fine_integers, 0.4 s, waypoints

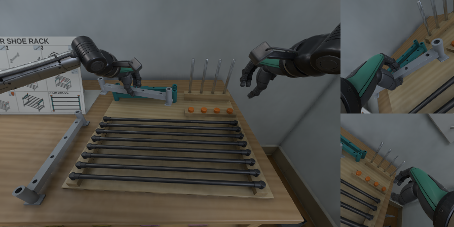R 563 -230 181, 26 0 -97, 97 0 26, 30, tips 15 24 124, 24 69 125, 7 69 125, -10 40 66, -22 39 60. L 661 137 113, 17 -4 -98, -95 26 -17, 18, tips 16 -29 124, 24 -62 125, 6 -62 125, -10 -42 56, -22 -42 51. Base. Head 0 27. Camera 199 0 400, 75 0 -66, 0 -100 0
56276,-23049,18085,20835,20825,2713,2978,1470,2424,12403,2414,6876,12538,667,6928,12547,-1000,3999,6605,-2159,3868,5981,66138,13673,11328,-18401,24010,-2067,1806,1557,-2924,12391,2386,-6230,12519,603,-6230,12494,-1034,-4218,5584,-2200,-4158,5058,0,0,0,14,4710

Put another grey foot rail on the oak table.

56268,-23054,18116,20836,20819,2714,2996,1477,2423,12404,2418,6890,12541,667,6943,12553,-1001,4001,6608,-2134,3869,5990,62822,16153,11599,-14452,26853,-2415,302,1643,-3940,12131,2250,-5782,12326,640,-5694,12306,-1056,-4239,5573,-2159,-4160,5042,-7,6,-3,18,4713
